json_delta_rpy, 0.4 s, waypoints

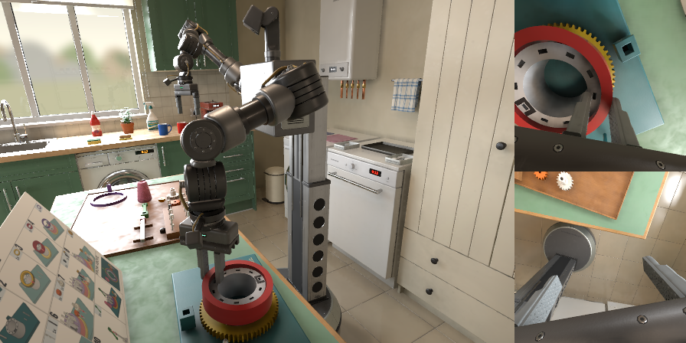R 374 -228 345, 0 0 -100, 50 -87 0, 110. L 492 622 91, 2 -1 -100, 74 -67 2, 24. Base. Camera 586 1148 482, -34 -89 -31, -93 37 -4

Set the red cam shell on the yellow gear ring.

{"right": {"position": {"x": -1.4, "y": 0.6, "z": 0.6}, "rotation": {"roll": 0.0, "pitch": -0.1, "yaw": 0.0}}, "left": {"position": {"x": -8.0, "y": 7.4, "z": -0.3}, "rotation": {"roll": 0.5, "pitch": 1.1, "yaw": 0.1}, "grip": 0.29}, "base": {"forward": -0.1, "left": 0.0, "turn_left": 0.0}}
